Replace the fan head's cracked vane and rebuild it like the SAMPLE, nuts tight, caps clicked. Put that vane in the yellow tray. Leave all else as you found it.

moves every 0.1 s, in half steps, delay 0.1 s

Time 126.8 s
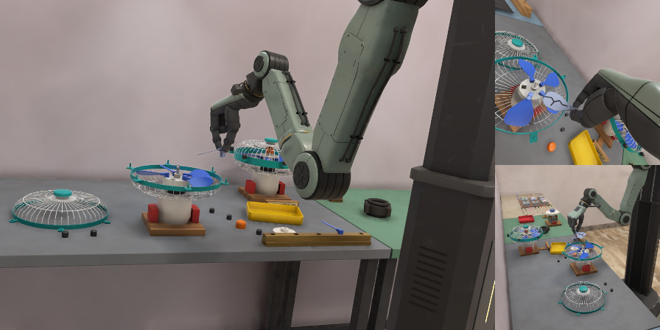C511 R490559608500600510434493575000t520544648i522569650m509554576r486552567e543554520

R572544548512536497500
R570548544512536497500
R568552545513536498500
R567554543513536498500
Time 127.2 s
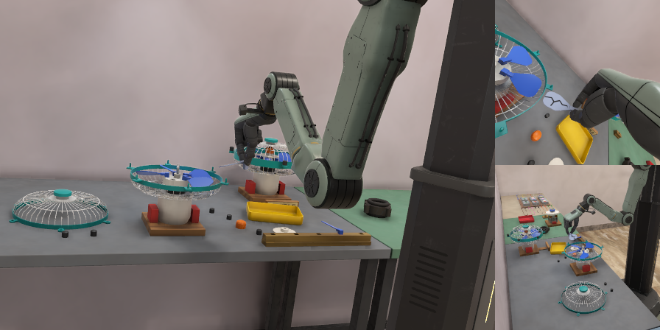C511 R506568618505598517457487589000t520544648i522569650m509554576r486552567e548556514

R567558543513538498500
R565562544513536498500
R565568544513536498500
R565572544513536498500
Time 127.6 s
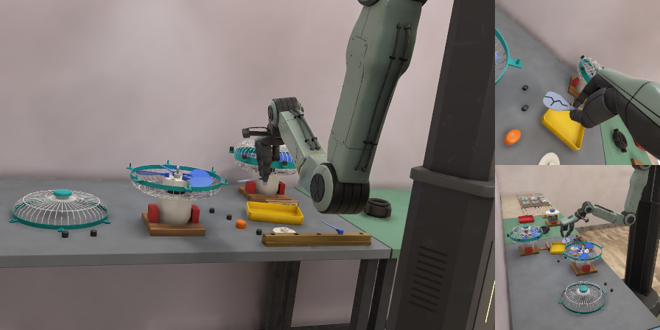C511 R520579627510597522480480596000t520544648i522569650m509554576r486552567e551557509

R565574542512534497500
R558574539512532497500
R549570532510526497500
R533556522506518499500
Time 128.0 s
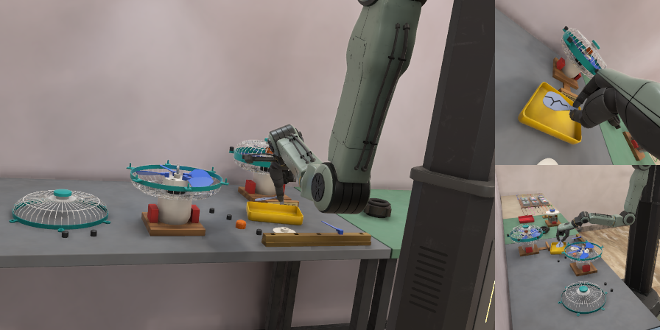C511 R535597637518595527507472596000t520544648i522569650m509554576r486552567e551557510

R517542512504512500500
R506530504
R500522500
R500512500
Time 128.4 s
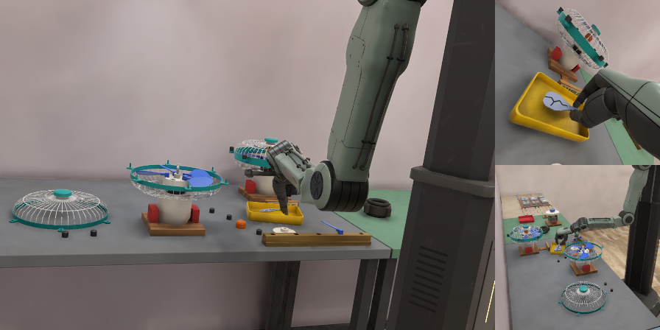C511 R539605640520594528514469594000t520544648i522569650m509554576r486552567e551557512

R500504500
hold
hold
Rt501508498i501491497
Rt500503499i500497499
